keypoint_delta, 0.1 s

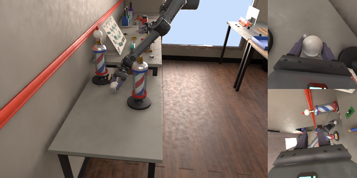R 62 493 1747, -66 0 -75, 0 100 0, 34. L -144 774 1255, -49 69 -53, -74 0 68, 64. Base. Camera 822, 0 54 84, 100 0 0

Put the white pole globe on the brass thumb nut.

R500500500 L500486500507501493493501506 B500500500
